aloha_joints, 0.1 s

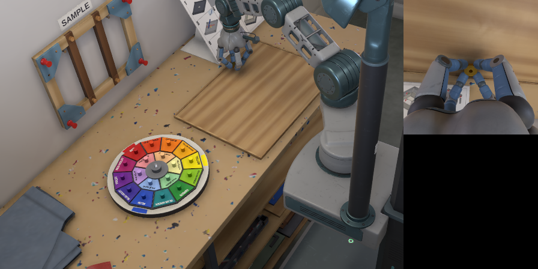R joints 58 -41 56 62 0 61 -66, 633 -290 37, 0 0 -100, 66 75 0, 24, tips 0 -22 157, 22 0 157, 0 21 157, -21 0 157. Torso joints 577. Base. Camera -376 1017 1388, 48 -50 -72, -80 -58 -13
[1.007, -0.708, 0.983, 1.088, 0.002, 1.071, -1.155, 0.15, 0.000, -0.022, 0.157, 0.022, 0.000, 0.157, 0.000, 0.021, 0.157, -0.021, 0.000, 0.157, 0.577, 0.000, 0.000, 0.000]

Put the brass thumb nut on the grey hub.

[1.035, -0.853, 0.905, 1.233, 0.002, 1.004, -1.295, 0.06, 0.000, -0.016, 0.155, 0.012, 0.000, 0.153, 0.000, 0.011, 0.153, -0.012, 0.000, 0.153, 0.578, 0.000, 0.000, 0.000]
